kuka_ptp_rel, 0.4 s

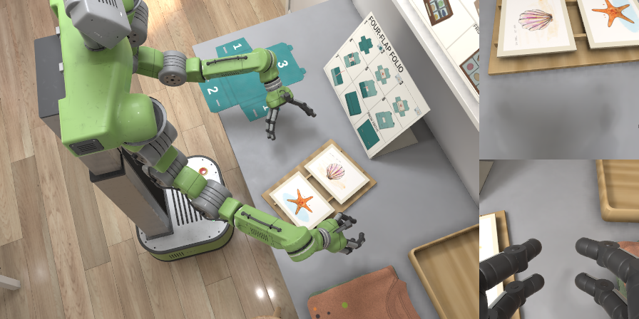R joints 46 3 49 63 71 -103 72, 579 -495 181, 73 13 -67, 18 -98 0, 29, tips 18 -23 147, 18 23 146, -18 23 146, -18 -23 146. L joints -12 -22 68 53 69 -89 53, 519 -64 96, 22 -72 -66, -95 -30 1, 126, tips 18 84 141, 18 -84 141, -18 -84 140, -18 84 140. Torso joints 711. Base. Camera 257 -780 1538, 3 40 -91, 97 -23 -7

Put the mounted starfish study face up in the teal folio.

R: GRIP(29.4)
L: PTP_REL {A1 -14.03, A2 4.39, A3 -2.13, A4 -2.43, A5 -12.67, A6 13.35, A7 9.14}
